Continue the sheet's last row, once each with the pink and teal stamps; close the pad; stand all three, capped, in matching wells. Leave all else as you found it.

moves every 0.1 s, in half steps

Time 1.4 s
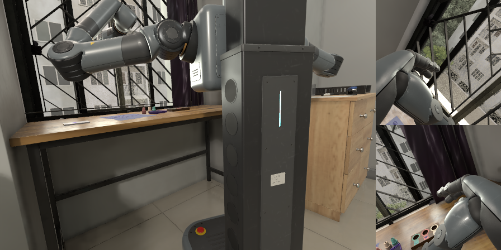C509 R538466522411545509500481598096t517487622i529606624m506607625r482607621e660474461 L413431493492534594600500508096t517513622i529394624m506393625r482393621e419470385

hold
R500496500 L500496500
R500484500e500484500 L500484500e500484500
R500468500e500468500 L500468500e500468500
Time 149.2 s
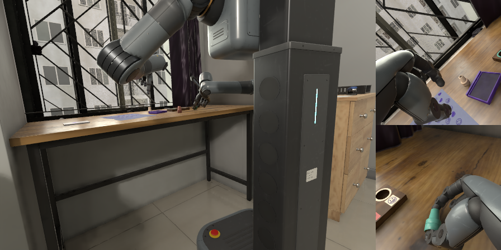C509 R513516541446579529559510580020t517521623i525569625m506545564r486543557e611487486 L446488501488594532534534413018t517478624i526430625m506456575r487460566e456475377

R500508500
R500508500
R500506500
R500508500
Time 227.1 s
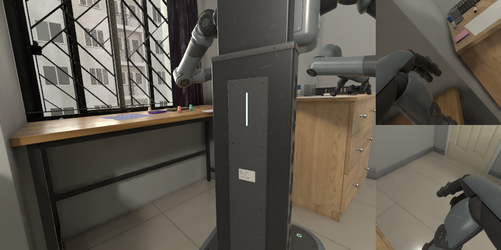C509 R684505453526587543582503443071t517487622i529606624m506543575r487540567e658483362 L608489546522595523435531431080t517502623i528405625m506405624r487459567e495474496

B500500470
L498500500 B500500477
B500500484
R500500502 L498500500 B500500491
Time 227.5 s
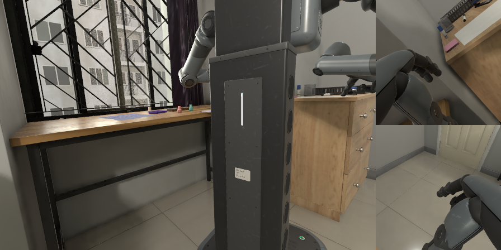C509 R687505445529587541578503438071t517487622i529606624m506543575r487540567e655483355 L617489543523595521431531435080t517502623i528405625m506405624r487459567e502474501

B497500497
B487500500
R498498498 B472500501
B458500501
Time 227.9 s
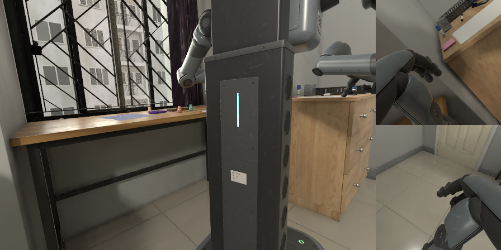C509 R684506442529587540578503437071t517487622i529606624m506543575r487540567e651483350 L614490539523595520430531435080t517502623i528405625m506405624r487459567e499473497

R493494492502500500500 B449500500
B444500500
B444500500
B449500500
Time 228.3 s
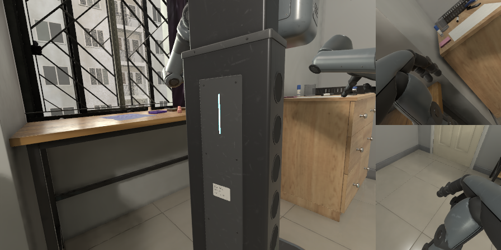C509 R668505423529587541578504438071t517487622i529606624m506543575r487540567e635483332 L598489520523595521431531435080t517502623i528405625m506405624r487459567e483473479

L500500502 B458500500
B471500500
B487500500
B498500503
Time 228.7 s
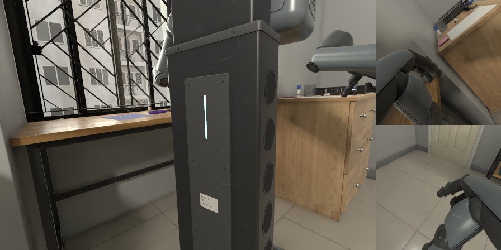C509 R659505412529586541578504438071t517487622i529606624m506543575r487540567e627483322 L588488509524595521431532435080t517502623i528405625m506405624r487459567e474473468

B501500510
B501500519
B500500528
R496498500 L496498498 B500500536
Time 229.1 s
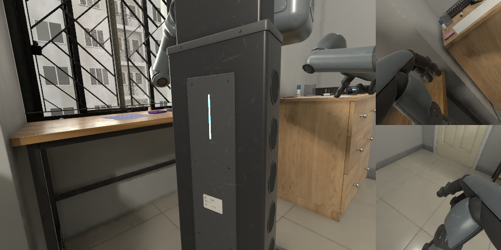C509 R657505420526587543582504443071t517487622i529606624m506543575r487540567e629483326 L580489513522595522435531431080t517502623i528405625m506405624r487459567e470473466

B500500543
L498502502 B500500550
R500500502 B500500556
B500500562
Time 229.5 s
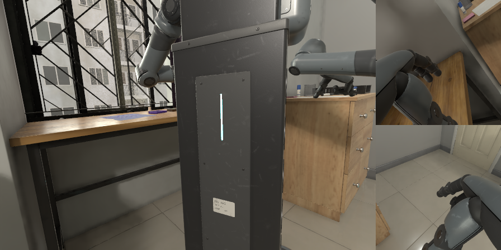C509 R648505439519587546590504456071t517487622i529606624m506543575r487540567e635483341 L558489518518595526446531422080t517502623i528405625m506405624r487459567e457473455

L498498500500498500500 B500500567
B500500572
L500500500 B500500576
B500500579
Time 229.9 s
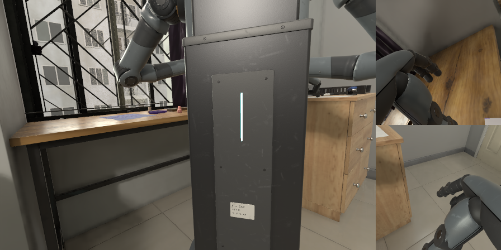C509 R631505462508587549597504477071t517487622i529606624m506543575r487540567e640483363 L525489519512595529466531411080t517502623i528405625m506405624r487459567e442473436

B500500581
B500500582
B500500583
B500500582
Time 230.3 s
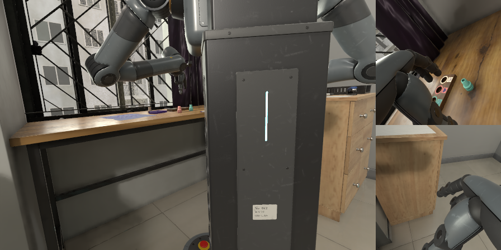C509 R606505482496587550600504502071t517487622i529606624m506543575r487540567e639483388 L489489512504595531489531406080t517502623i528405625m506405624r487459567e429473410

B500500581
B500500579
B500500576
B500500572
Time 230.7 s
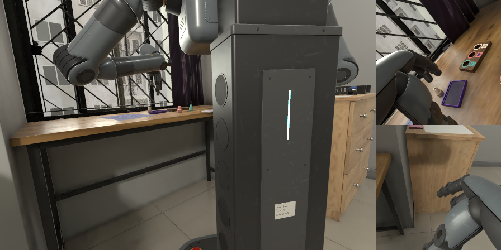C509 R578505495485587548597504525071t517487622i529606624m506543575r487540567e633483412 L458489497497595531511531406080t517502623i528405625m506405624r487459567e423473383

B500500567
B500500561
B500500555
L502500500 B500500549
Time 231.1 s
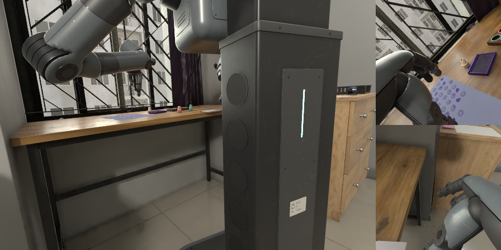C509 R555505501476587544591504542071t517487622i529606624m506543575r487540567e623483430 L437489480491595530528531409080t517502623i528405625m506405624r487459567e424473361

B500500542
B500500534
R502500500 B500500526
L502500502 B500500518
